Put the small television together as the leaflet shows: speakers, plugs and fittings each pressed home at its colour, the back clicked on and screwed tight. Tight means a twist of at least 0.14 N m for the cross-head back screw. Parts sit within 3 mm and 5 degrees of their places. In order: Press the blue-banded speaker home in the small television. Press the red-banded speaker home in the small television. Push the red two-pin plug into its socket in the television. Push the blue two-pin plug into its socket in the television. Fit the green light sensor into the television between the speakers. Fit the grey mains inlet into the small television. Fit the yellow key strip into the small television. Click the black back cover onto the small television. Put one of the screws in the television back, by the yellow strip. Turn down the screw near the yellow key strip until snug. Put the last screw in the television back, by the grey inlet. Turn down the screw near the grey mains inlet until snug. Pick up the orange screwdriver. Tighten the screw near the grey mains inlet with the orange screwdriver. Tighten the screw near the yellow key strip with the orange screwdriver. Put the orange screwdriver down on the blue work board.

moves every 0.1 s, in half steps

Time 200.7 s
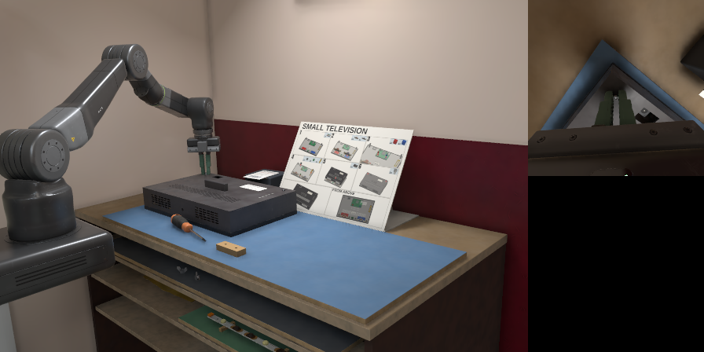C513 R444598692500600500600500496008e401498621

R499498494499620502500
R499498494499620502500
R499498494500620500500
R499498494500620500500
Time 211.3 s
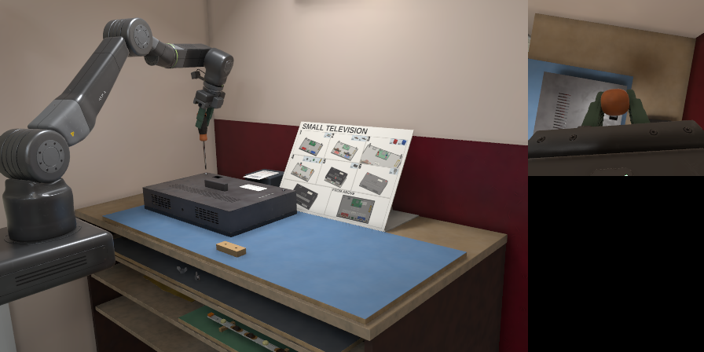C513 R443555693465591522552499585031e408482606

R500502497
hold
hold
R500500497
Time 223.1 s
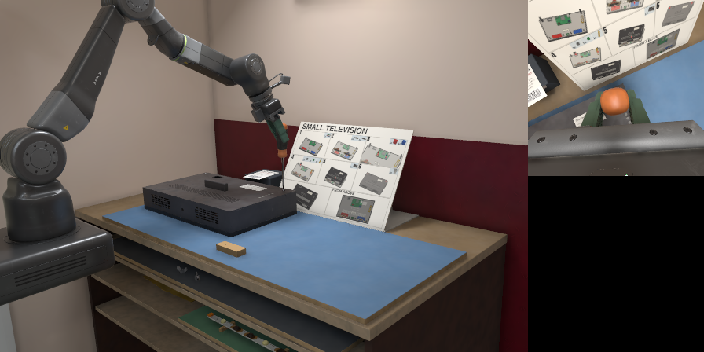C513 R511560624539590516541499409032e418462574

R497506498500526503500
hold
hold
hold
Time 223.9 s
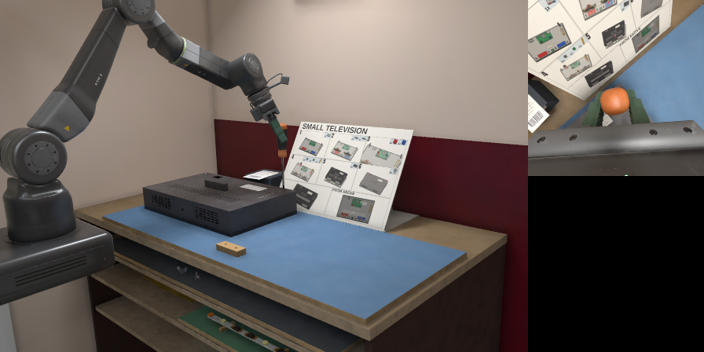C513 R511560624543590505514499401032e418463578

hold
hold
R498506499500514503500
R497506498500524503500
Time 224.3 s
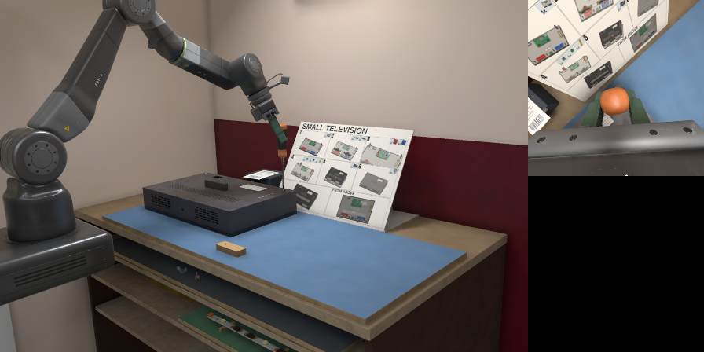C513 R511560624543590502508499400032e418464578

R497506498502518501500
hold
hold
hold
R498506499500514503500
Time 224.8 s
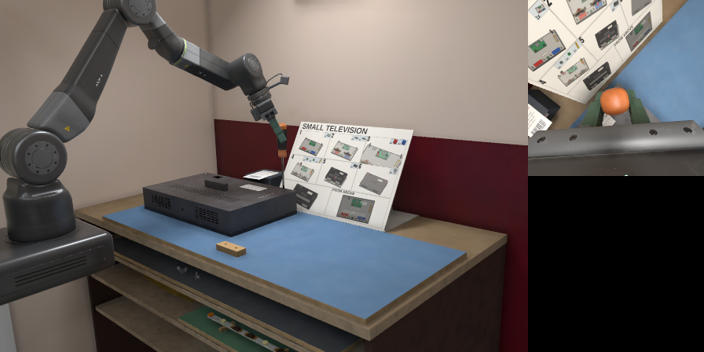C513 R511560624543590500503499400032e418464579

R497506498500524503500
R497506498502522501500
hold
hold
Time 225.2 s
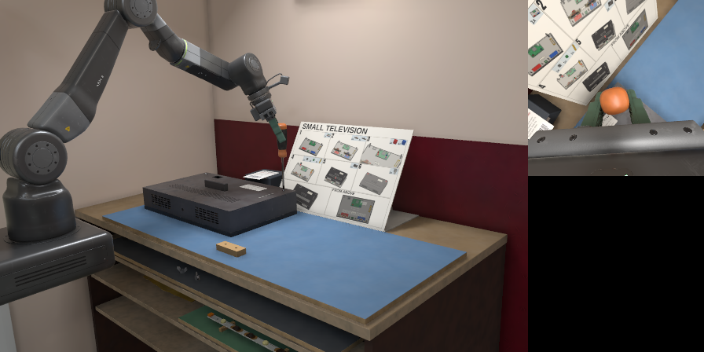C513 R511560624542590497497499400032e418465580

R498506496502504501500
R498506496502498501500
R498498499502496501500
R497490498
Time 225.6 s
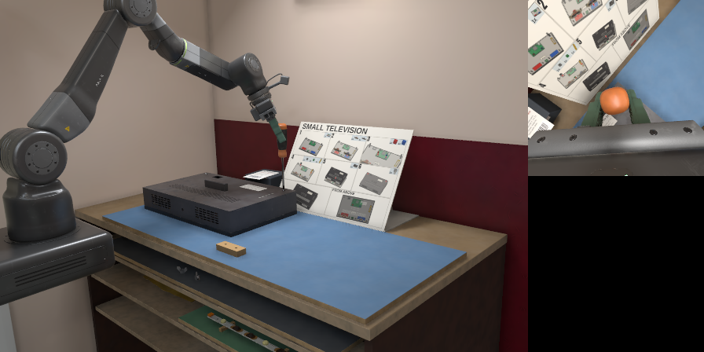C513 R511560624542591499499500400032e418465579

R488472496496496502500
R474456491492488501500
R446460482479472502500
R420476473464458505500
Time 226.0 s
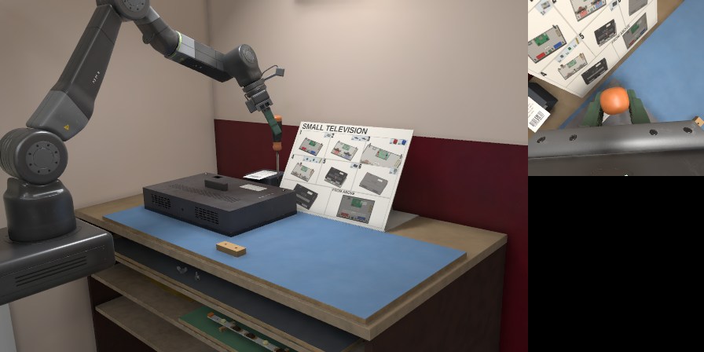C513 R505553622541591496510491401032e413460576

R401498466454448508500
R393516463449442512500
R393528463448440513500
R396534462446440515500
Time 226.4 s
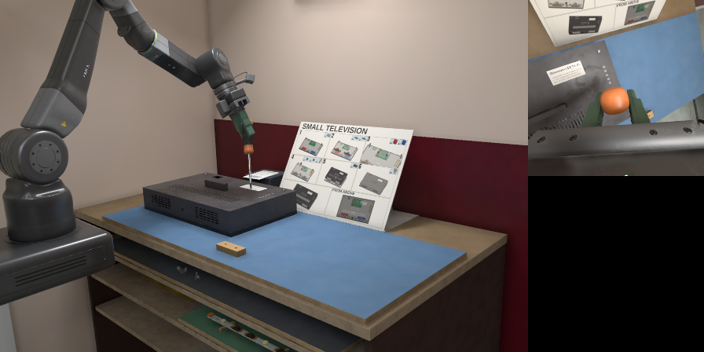C513 R483555615540590480550461423032e402454575

R400538463445440516500
R404540465444442518500
R408544466446444519500
R412548467446444519500
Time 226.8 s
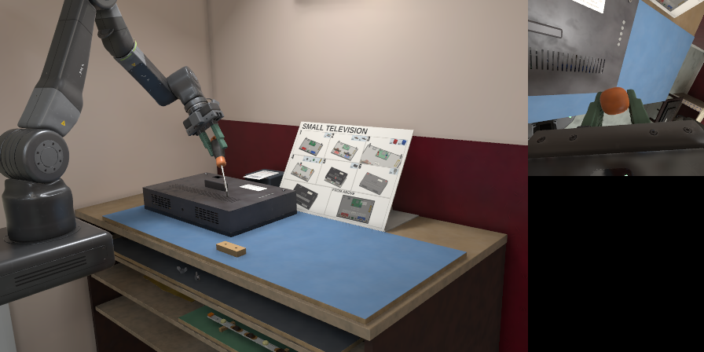C513 R462564607542582462580447473032e395454579

R417552468444444521500
R420556470443446520500
R424562471442448521500
R430568473442450521500
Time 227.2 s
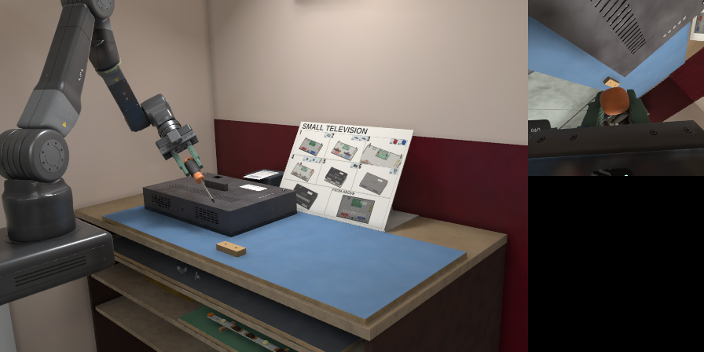C513 R445577601549569447587461530032e389460591

R438578476441454518500
R447586478442458517500
R460592483452468514500
R474592488466480509500
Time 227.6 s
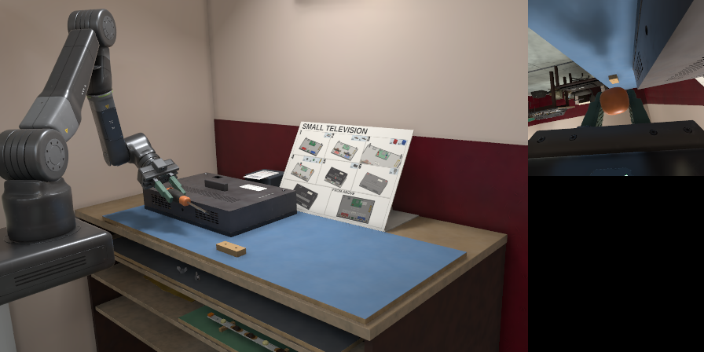C513 R434595597560552439575492566032e384478612

R486580492479490504500
R494564495492496501500
R498546496
R500532497
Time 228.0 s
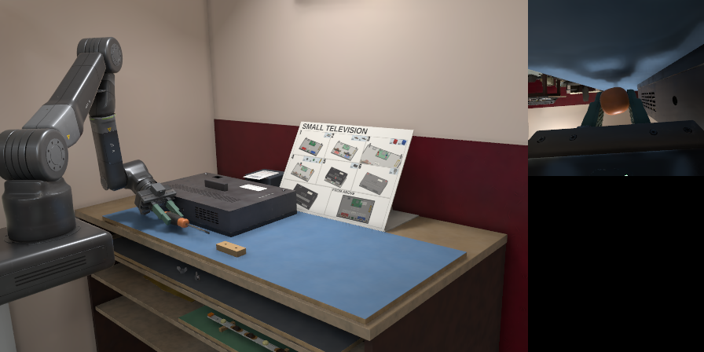C513 R432610596562547437572500570032e383493623

R501518498
R501510498
R500504497500500500500
hold
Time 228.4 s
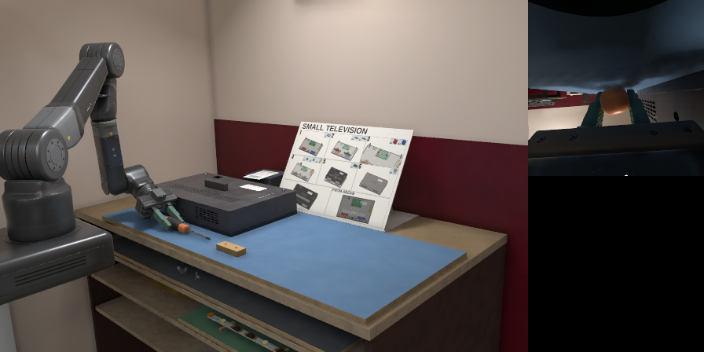C513 R432613596562547437571500570032e384496624

hold
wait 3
R502498497
hold
R501498496
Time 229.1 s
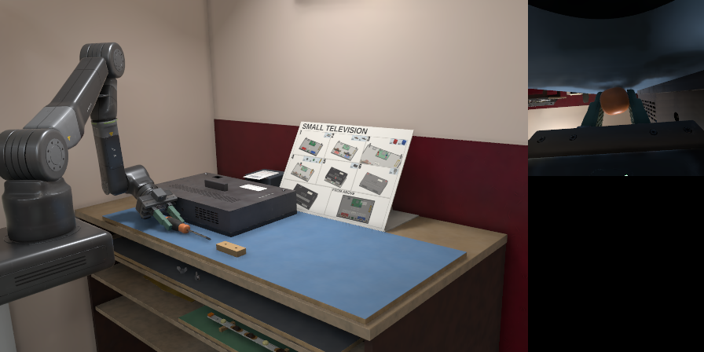C513 R432613596562547437571500570032e384496624

hold
hold
R500498497500500500514
hold
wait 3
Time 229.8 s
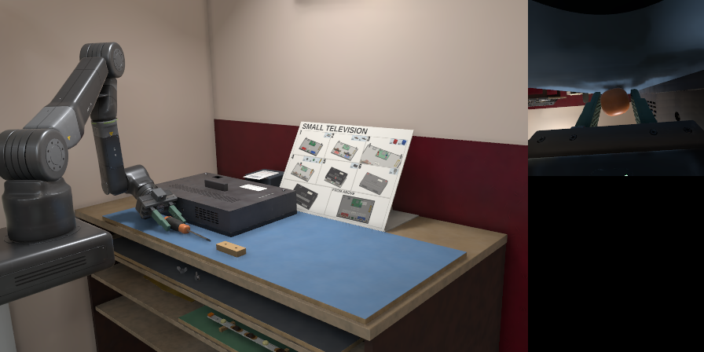C513 R432613596562547437571500570046e384496624

hold
hold
R500492497
R500484497
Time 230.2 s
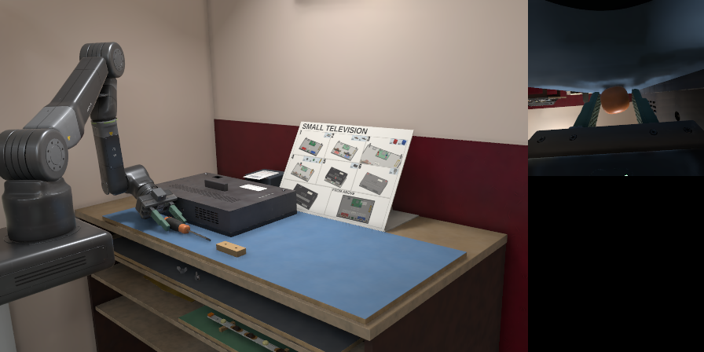C513 R432613596562547437571500570046e384496624

R500468497
R496454495
R491440488
R485428484
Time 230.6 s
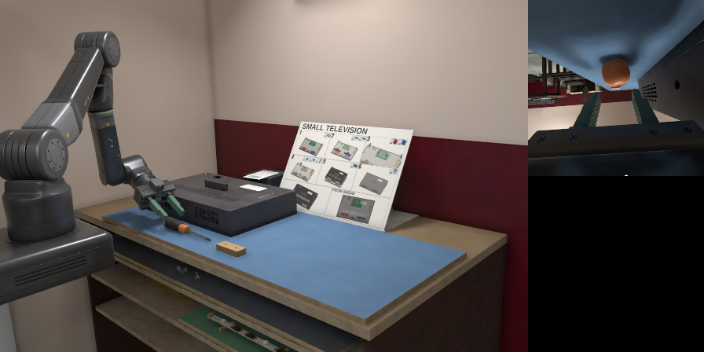C513 R431604595562547437571500570046e382487619

R478420476
R474416471
R473420470
R475430474
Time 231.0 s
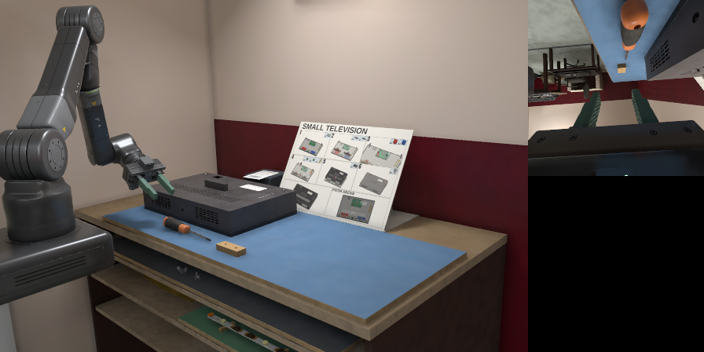C513 R426586590562547437571500570046e376471606

R482450481
R491468488
R496484492
hold
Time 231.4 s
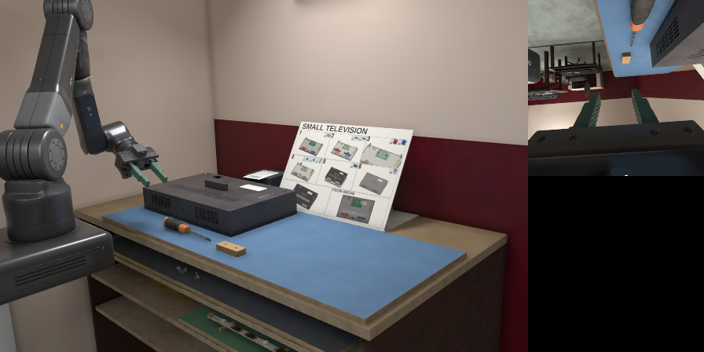C513 R423578587562547437571500570046e373464600

hold
hold
hold
hold
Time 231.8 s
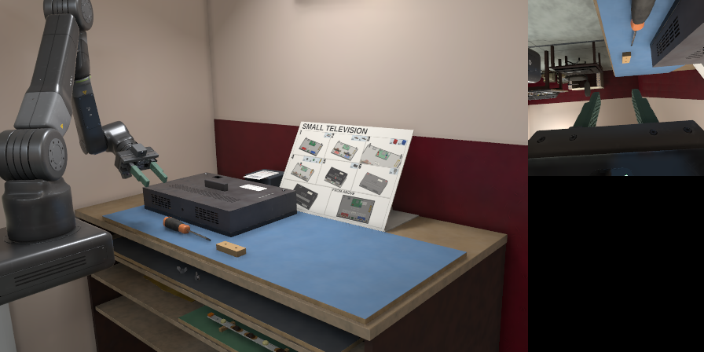C513 R423578587562547437571500570046e373464600

hold
hold
hold
hold
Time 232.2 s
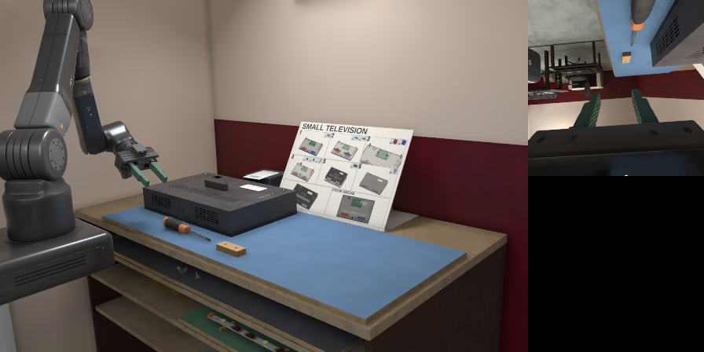C513 R423578587562547437571500570046e373464600

done
